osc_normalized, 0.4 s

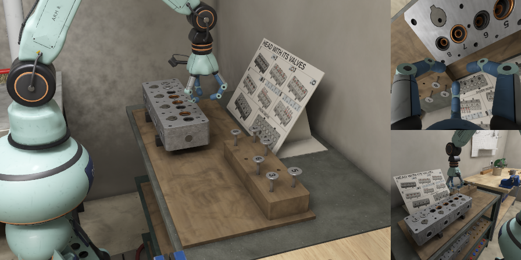R 458 17 180, -1 2 -100, 84 54 0, 43, tips 0 -29 132, 26 15 132, -25 15 132. Base. Camera 147 -1128 681, 21 86 -45, 97 -26 -4

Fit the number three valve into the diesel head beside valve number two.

[0.112, -0.559, -0.010, -0.006, 0.000, -0.042, 0.40, 0.000, 0.000, 0.000, 0.000, 0.000, 0.000, 0.000, 0.000, 0.000, 0.000, 0.000, 0.000]
